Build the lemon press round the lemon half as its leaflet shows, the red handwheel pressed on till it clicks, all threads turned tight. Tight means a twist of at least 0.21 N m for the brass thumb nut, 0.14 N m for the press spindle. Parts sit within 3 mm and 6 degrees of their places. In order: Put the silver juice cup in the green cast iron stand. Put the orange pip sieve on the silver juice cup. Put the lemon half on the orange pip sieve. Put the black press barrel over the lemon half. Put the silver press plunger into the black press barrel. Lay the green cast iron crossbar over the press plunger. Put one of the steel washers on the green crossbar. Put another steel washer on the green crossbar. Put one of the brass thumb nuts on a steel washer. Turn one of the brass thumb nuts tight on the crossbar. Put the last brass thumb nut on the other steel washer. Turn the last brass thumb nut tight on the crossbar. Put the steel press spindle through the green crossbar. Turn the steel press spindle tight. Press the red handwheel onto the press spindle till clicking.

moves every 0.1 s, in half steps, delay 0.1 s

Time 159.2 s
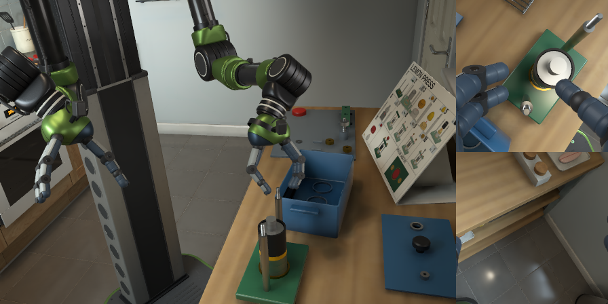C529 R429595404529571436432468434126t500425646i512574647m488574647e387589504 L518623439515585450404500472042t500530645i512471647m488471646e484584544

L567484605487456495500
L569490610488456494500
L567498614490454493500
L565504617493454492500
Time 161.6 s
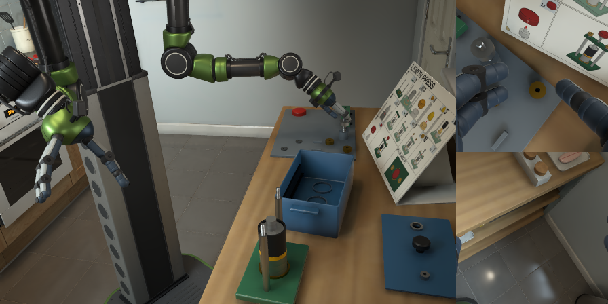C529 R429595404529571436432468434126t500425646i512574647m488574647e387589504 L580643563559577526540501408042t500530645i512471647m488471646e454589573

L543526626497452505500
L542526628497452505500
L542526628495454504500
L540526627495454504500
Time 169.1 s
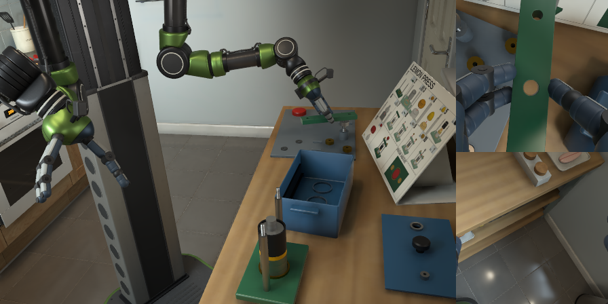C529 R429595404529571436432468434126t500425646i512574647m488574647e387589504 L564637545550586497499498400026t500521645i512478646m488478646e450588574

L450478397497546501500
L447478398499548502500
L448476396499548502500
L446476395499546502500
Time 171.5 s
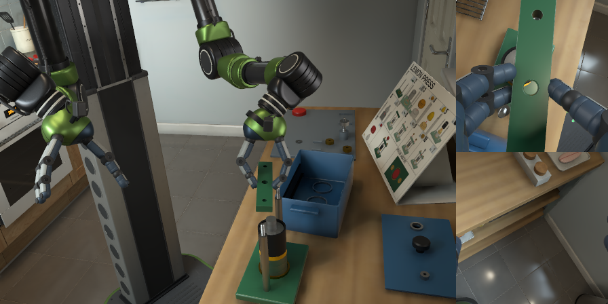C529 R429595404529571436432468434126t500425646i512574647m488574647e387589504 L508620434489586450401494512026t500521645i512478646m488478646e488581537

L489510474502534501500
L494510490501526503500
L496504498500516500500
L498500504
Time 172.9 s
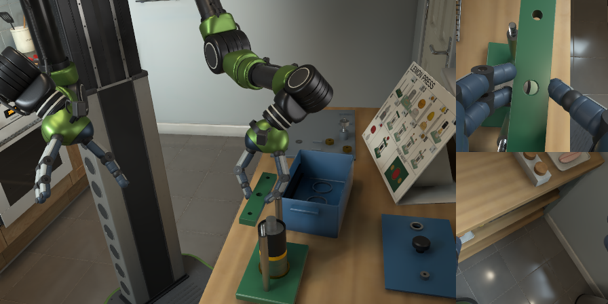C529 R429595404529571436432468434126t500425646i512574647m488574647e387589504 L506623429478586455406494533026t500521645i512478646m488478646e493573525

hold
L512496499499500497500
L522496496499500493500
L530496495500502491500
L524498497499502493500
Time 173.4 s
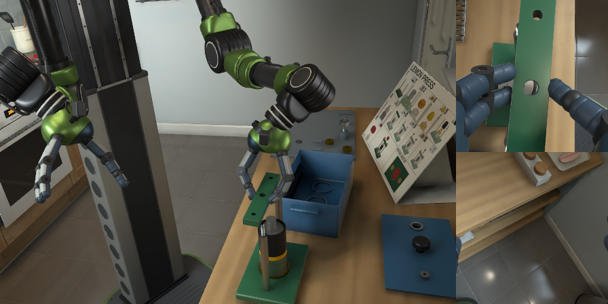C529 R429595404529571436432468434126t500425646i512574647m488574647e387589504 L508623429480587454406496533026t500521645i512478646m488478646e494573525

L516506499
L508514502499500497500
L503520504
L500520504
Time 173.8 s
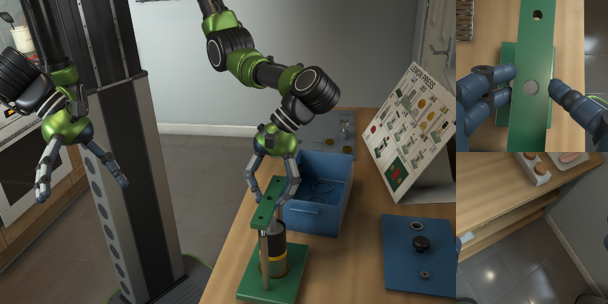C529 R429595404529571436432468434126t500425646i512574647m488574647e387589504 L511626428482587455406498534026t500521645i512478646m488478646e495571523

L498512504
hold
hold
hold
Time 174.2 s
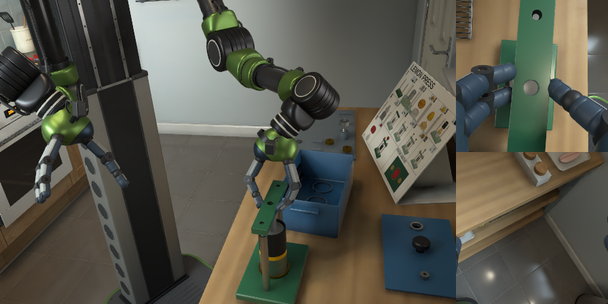C529 R429595404529571436432468434126t500425646i512574647m488574647e387589504 L511628428482587454406499534026t500521645i512478646m488478646e495571523

L498502504
L498508504
L500512504
L501512503
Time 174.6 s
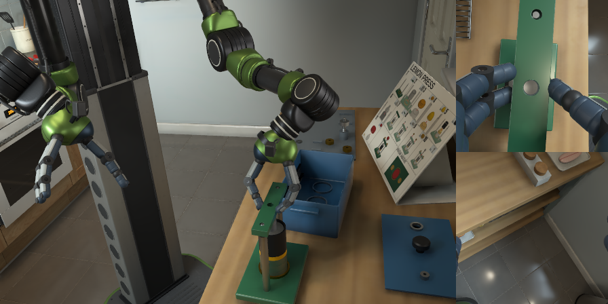C529 R429595404529571436432468434126t500425646i512574647m488574647e387589504 L511629428482587455406499534026t500521645i512478646m488478646e495571523

L501512503
L498512504
L498506504
hold
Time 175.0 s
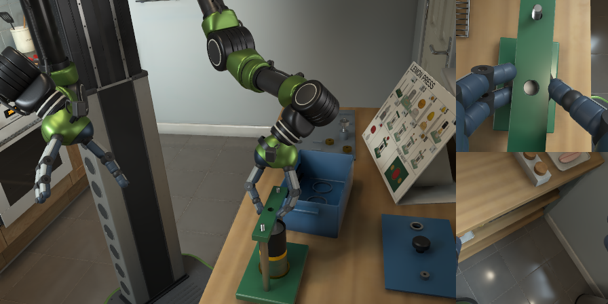C529 R429595404529571436432468434126t500425646i512574647m488574647e387589504 L511632428482587455406499534026t500521645i512478646m488478646e496571522

hold
L499500502t500486496i500514496m500513496
Lt500495499i500505499m500504499
Lt500501500i500499500m500499500
Lt500502500i500497500m500498500
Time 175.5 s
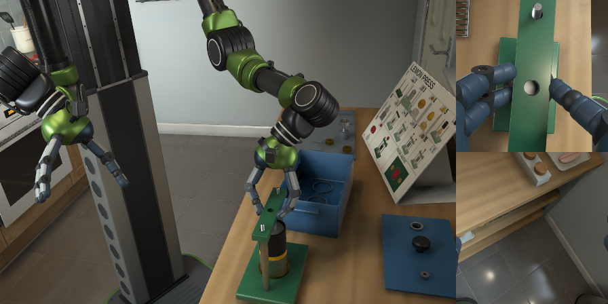C529 R429595404529571436432468434126t500425646i512574647m488574647e387589504 L511633428482587454406499534027t500522645i512478646m488478646e496571522

Lt500503499i500496500m500497500
Lt500503500i500496500m500496500
Lt500503500
Lt500503500m500498500
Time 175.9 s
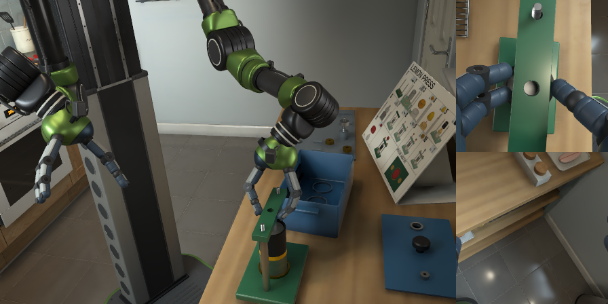C529 R429595404529571436432468434126t500425646i512574647m488574647e387589504 L511633428482587454406499534035t500526645i512474647m488474646e496571522

hold
Lt500502500
hold
Lm500499500
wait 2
Lt500503501i500497501m500498501
Lt500514504i500486503m500487504
Lt500529504i500470503m500475503
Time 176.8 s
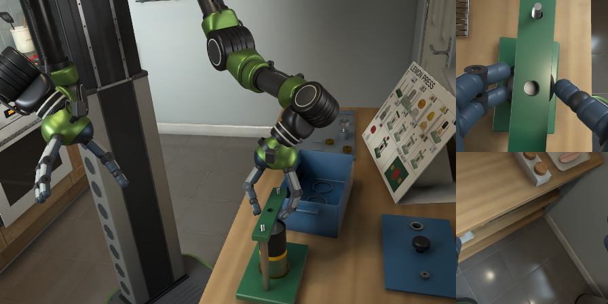C529 R429595404529571436432468434126t500425646i512574647m488574647e387589504 L511633428482587455406499534040t500529645i512472647m488472646e496571522

Lt500537500i500465500m500462500
Lt500533497i500467497m500465497
Lt500521496i500479496
hold
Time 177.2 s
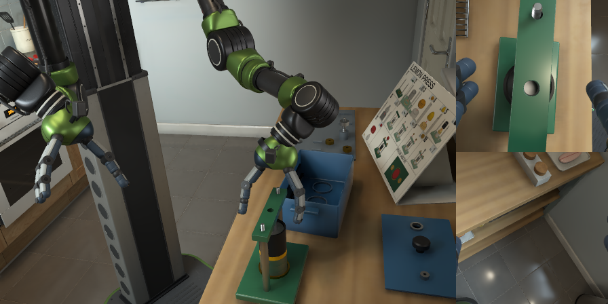C529 R429595404529571436432468434126t500425646i512574647m488574647e387589504 L511633428482587454406499534112t500565648i512437649m488436649e496571522

Lm500497499
hold
L500488504t500492500i500508500m500508500
L500470504t500488500i500512500m500512500
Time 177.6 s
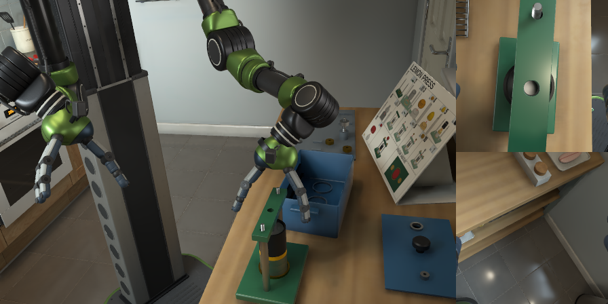C529 R429595404529571436432468434126t500425646i512574647m488574647e387589504 L511633428482587455406499534126t500575646i512427647m488426647e496571522

L500454504497496501500t500489500i500512500
L500444509496490503500t500490499i500511499m500510499
L506450528492482503500t500490500i500511500m500510500
L515464557488472505500t500489500i500512500m500511500
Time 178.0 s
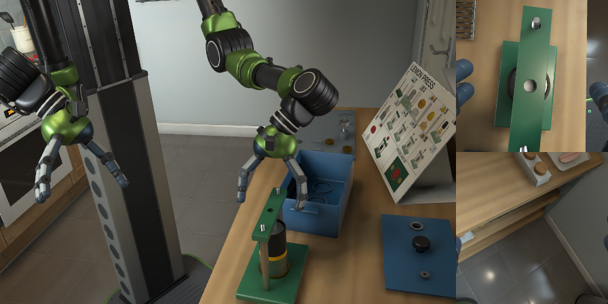C529 R429595404529571436432468434126t500425646i512574647m488574647e387589504 L511625428483586453405498531101t500560646i512442647m488441647e495572524

L520488592486466506500t500489500i500512500m500511500
L528510616483464507500t500489499i500512496m500511499
L530526628484466505500t500489494i500512490m500511494
L533536632487468504500t500488489i500513485m500512489
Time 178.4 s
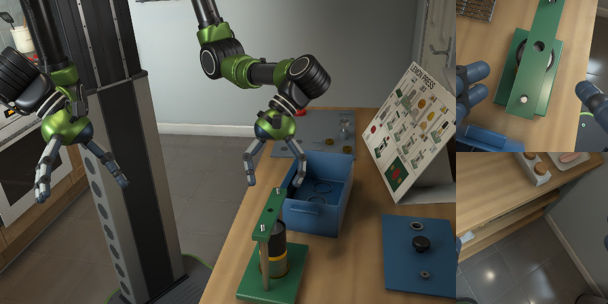C529 R429595404529571436432468434126t500425646i512574647m488574647e387589504 L515623444491582443401497511074t500547645i512457645m488454646e489582541

L533538632489468503500t500487485i500511488m500512485
L534538630489468503500t500489489i500511493m500511489
L534536630490468502500t500489494i500505498m500510494
L534534630490468502500t500497498i500504499m500503498
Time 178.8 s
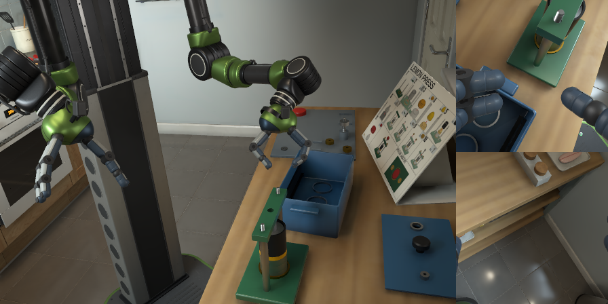C529 R429595404529571436432468434126t500425646i512574647m488574647e387589504 L522630466501577436400495492044t500532631i512472631m488470632e478588561

L534532630493466501500t500495499i500503499m500505499
L532532629495466502500t500497498m500502499
L532532629496466503500t500493496i500505498m500505498
L532534629498466504500t500498499i500501500m500501500
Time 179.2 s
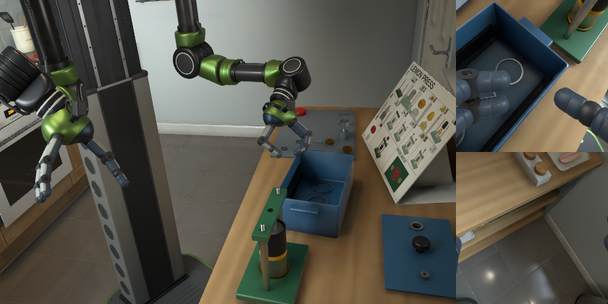C529 R429595404529571436432468434126t500425646i512574647m488574647e387589504 L529635489513574434404492473034t500526629i512475630m488474630e465590573

L533534627500466504500t500494498i500504499m500504499
L533534627503466504500t500500501i500501500m500501500
L530534628504466505500t500502502i500499501m500500501
L530534630506464505500
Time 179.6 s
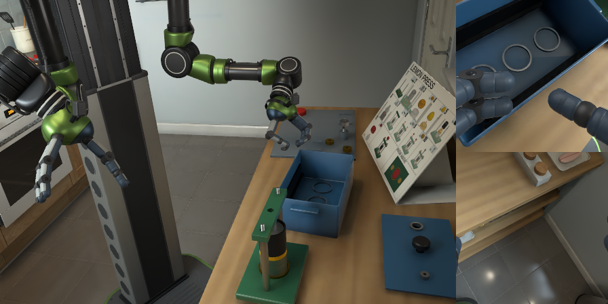C529 R429595404529571436432468434126t500425646i512574647m488574647e387589504 L535641512524574437412490454027t500522627i512478629m488477629e455589575

L527534631506462505500
L527534631509460505500
L522534631511458506500
L522532631512456506500
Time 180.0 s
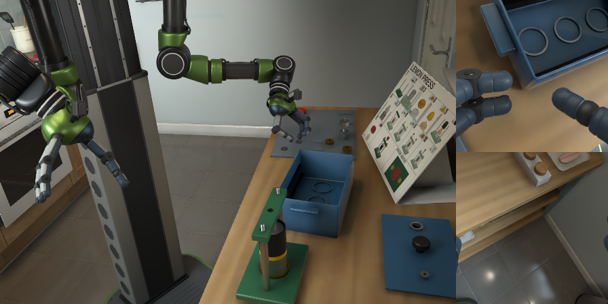C529 R429595404529571436432468434126t500425646i512574647m488574647e387589504 L541648538536577448427489432031t500525629i512476631m488476631e450588570

L518532631513456509500
L516530630515456510500
L513530626515454510500
L512528621515454510500
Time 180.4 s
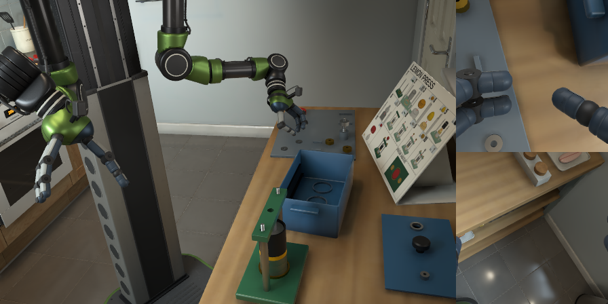C529 R429595404529571436432468434126t500425646i512574647m488574647e387589504 L544653558543582462445490417031t500525629i512476631m488476631e450588566

L508528610515454510500
L506528598514456512500
L504528579513456514500
L504528558513458514500
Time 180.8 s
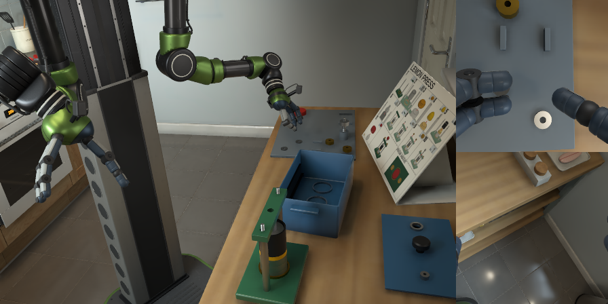C529 R429595404529571436432468434126t500425646i512574647m488574647e387589504 L546658577545587481471495405031t500525629i512476631m488476631e453588563

L503526538511464513500
L501522521507474508500
L500514509504482505500
hold
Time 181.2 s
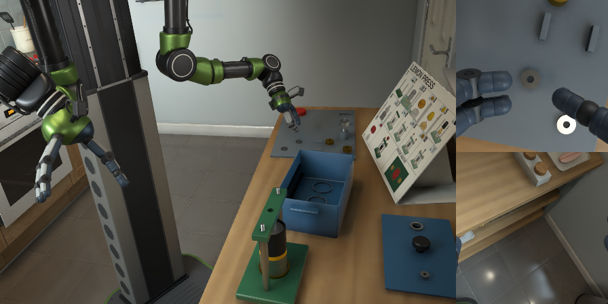C529 R429595404529571436432468434126t500425646i512574647m488574647e387589504 L546663584542591495491499400031t500525629i512476631m488476631e453588563

hold
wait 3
L500500500
L498502499
hold
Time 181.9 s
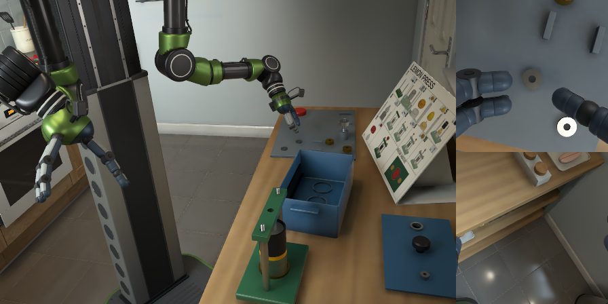C529 R429595404529571436432468434126t500425646i512574647m488574647e387589504 L546663584541591497494500400031t500525629i512476631m488476631e452588563

hold
hold
L504506502501500512500
L506512501502500522500
L511520501501500532500
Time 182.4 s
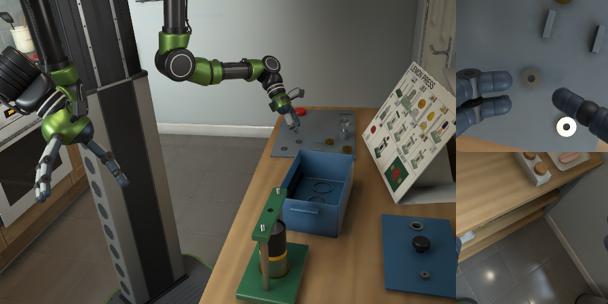C529 R429595404529571436432468434126t500425646i512574647m488574647e387589504 L546664583540592497494500400031t500525629i512476631m488476631e452588563

L512526499501500537500
L511528501501500541500
L509530500502500539500
L504528500502500535500
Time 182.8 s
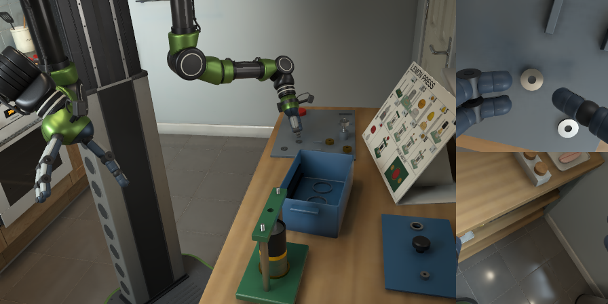C529 R429595404529571436432468434126t500425646i512574647m488574647e387589504 L548668583520598498494500400031t500525629i512476631m488476631e462589569

L503528499501500528500
L500526500500500518500
L499522502
L497514501
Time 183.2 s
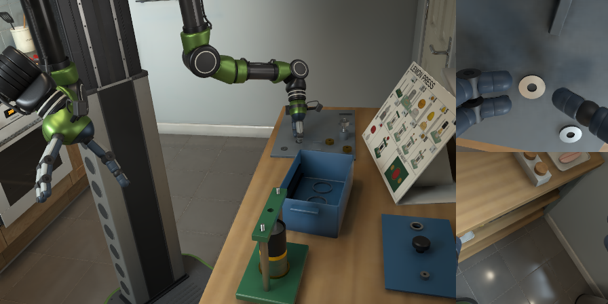C529 R429595404529571436432468434126t500425646i512574647m488574647e387589504 L548674583502600500494500400031t500525629i512476631m488476631e472590573

hold
hold
Lt500496500i500504500m500504500
Li500505500m500505500
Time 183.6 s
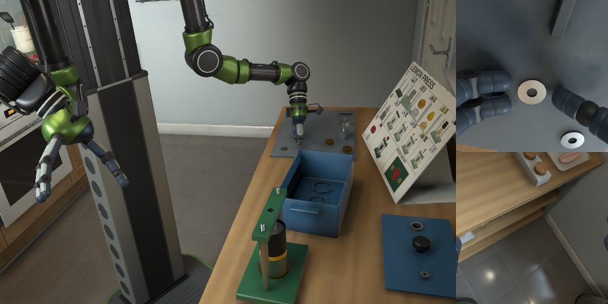C529 R429595404529571436432468434126t500425646i512574647m488574647e387589504 L548675583500600499494499400031t500525629i512476631m488476631e473589574

Lt500496500i500505500m500505500
Lt500496501i500505500m500505500
Lt500496501i500505500m500505500
Lt500496501i500505500m500505500
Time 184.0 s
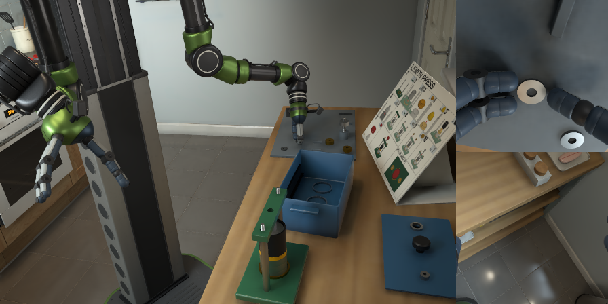C529 R429595404529571436432468434126t500425646i512574647m488574647e387589504 L548675583501600499494499400022t500520629i512481631m488482631e473589573

Lt500495500i500505500m500505500
Lt500495500i500505500m500505500
Lt500495500i500505500m500501500
Lt500495500i500500499m500500499
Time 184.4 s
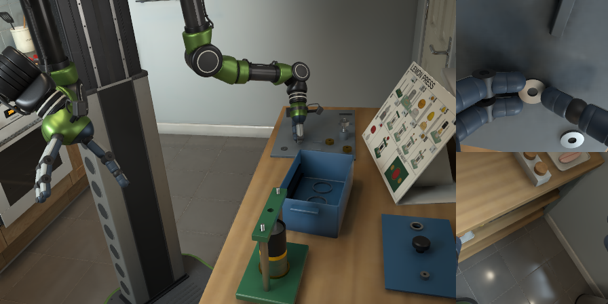C529 R429595404529571436432468434126t500425646i512574647m488574647e387589504 L548675583501600499494499400012t500515629i512487631m488486631e473589574

Lt500499500i500501499m500502499
Lt500498498i500504498m500504498
Lt500498498i500505498m500506498
L499496502m500505498
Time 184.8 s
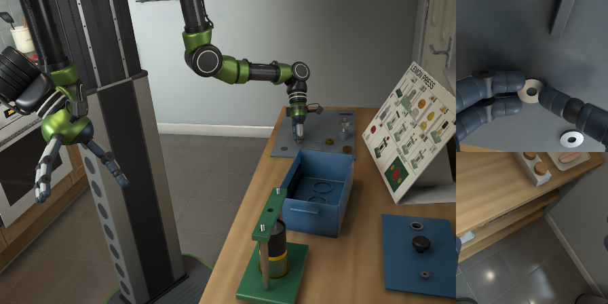C529 R429595404529571436432468434126t500425646i512574647m488574647e387589504 L548675583501600499494499400011t500514629i512487631m488485631e473589574

L499490502
L497482501i500503498
L497476501
L497474501
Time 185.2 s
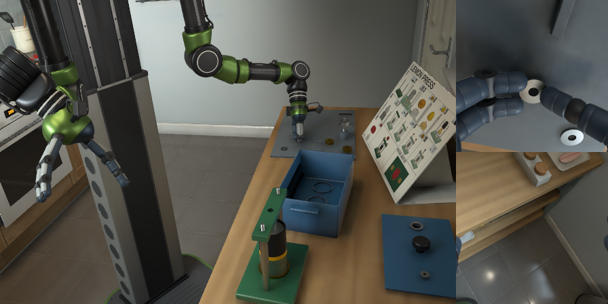C529 R429595404529571436432468434126t500425646i512574647m488574647e387589504 L548674583501600499494499400011t500515629i512488631m488486631e472590573

L497474501
hold
hold
L500498500
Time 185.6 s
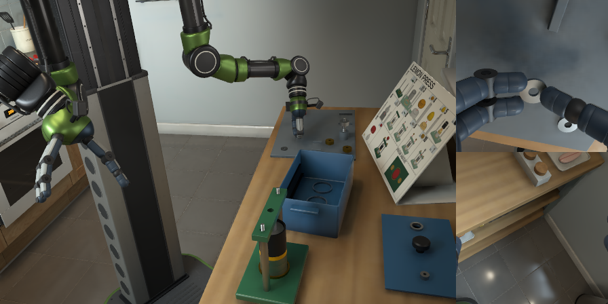C529 R429595404529571436432468434126t500425646i512574647m488574647e387589504 L548670583501600499494499400011t500515629i512488631m488486631e471590573

L500498500
hold
L497496501
L497482496
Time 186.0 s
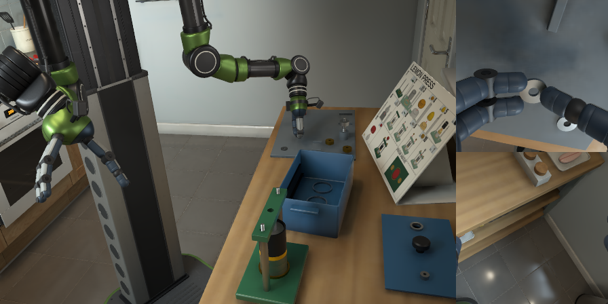C529 R429595404529571436432468434126t500425646i512574647m488574647e387589504 L548670583501600499494499400011t500515629i512488631m488486631e471590573

L496466487500502500500
L491448461
L484438435499504502500
L477438409
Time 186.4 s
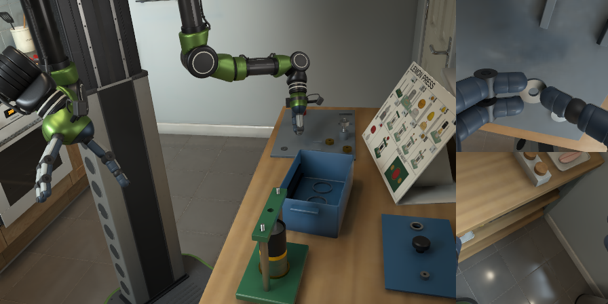C529 R429595404529571436432468434126t500425646i512574647m488574647e387589504 L548665581501600499493500400011t500515629i512488631m488486631e469590572

L475444392
L472450384497502501500
L471454382
L472454380497502501500
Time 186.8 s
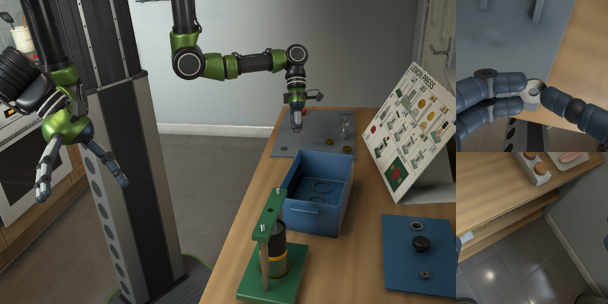C529 R429595404529571436432468434126t500425646i512574647m488574647e387589504 L543653560500600500491500400011t500515629i512488631m488486631e458589571

L472456380497502501500
L472456380496502500500
L472458380496502500500
L473458378496502500500
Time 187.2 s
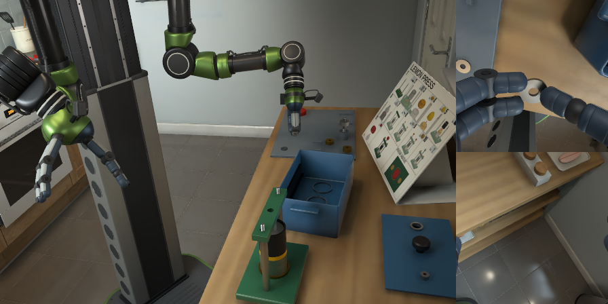C529 R429595404529571436432468434126t500425646i512574647m488574647e387589504 L539647542499600499490499400011t500515629i512488631m488486631e456589574

L473460378497504501500
L473460378t500496498i500502500m500503499
L473460378496502503500
L473460378496502503500
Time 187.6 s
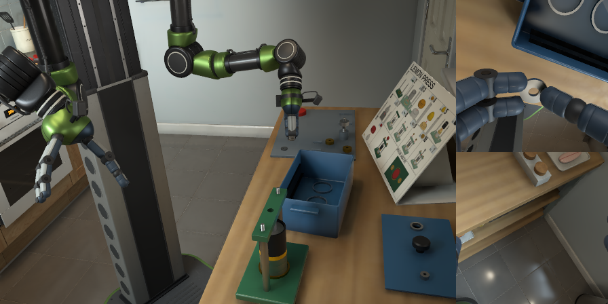C529 R429595404529571436432468434126t500425646i512574647m488574647e387589504 L534640520499600499488499401011t500515629i512488631m488486631e459589576

L474460376
L472462375497502501500
L472462375496502500500
L471462377
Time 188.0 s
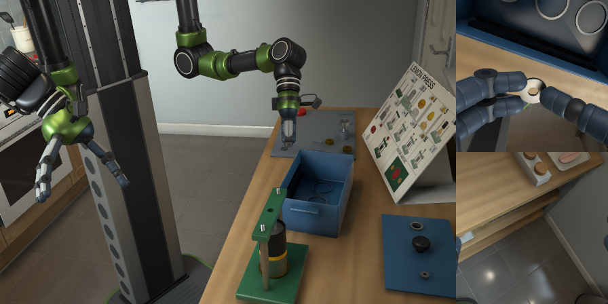C529 R429595404529571436432468434126t500425646i512574647m488574647e387589504 L528632495498600498487498401011t500515629i512487631m488486631e469590570

L472462380497502501500
L472462380
L473460378497502501500
L473460378497502501500
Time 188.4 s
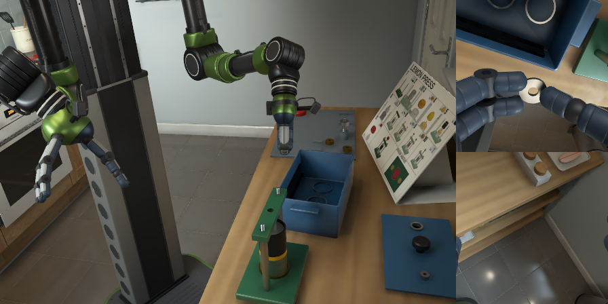C529 R429595404529571436432468434126t500425646i512574647m488574647e387589504 L524626476498600497486497401011t500515629i512487631m488486631e476589562

L472460380497504501500
L473466387
L475474397497502501500
L480492422497502501500
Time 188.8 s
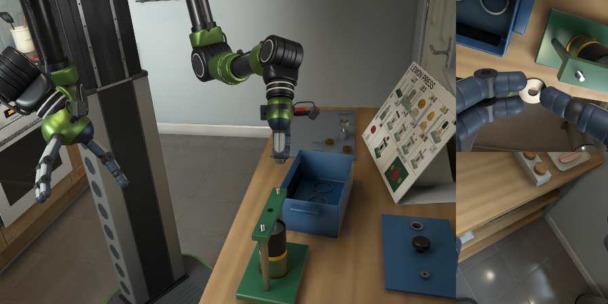C529 R429595404529571436432468434126t500425646i512574647m488574647e387589504 L519620455498600497484496401011t500515629i512487631m488486631e482585547

L486506448
L494510477
L497506494
hold
